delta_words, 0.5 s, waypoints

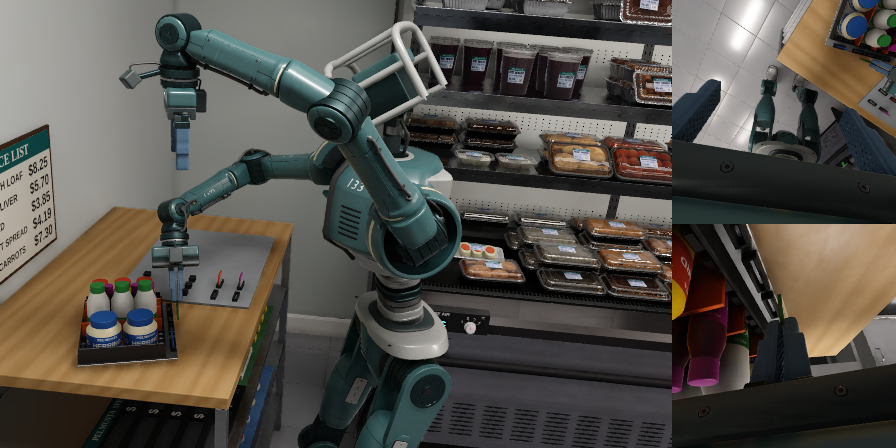R -327 770 1496, 14 86 -49, 97 -1 25, 3. L -254 330 1191, 0 100 0, -28 0 96, 110. Base. Camera 850, 3 35 94, 100 -7 0

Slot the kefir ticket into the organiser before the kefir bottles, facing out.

R left 10 down 8 near 24 tipnear 1 ccw 1 close 3 L right 0 B500500500
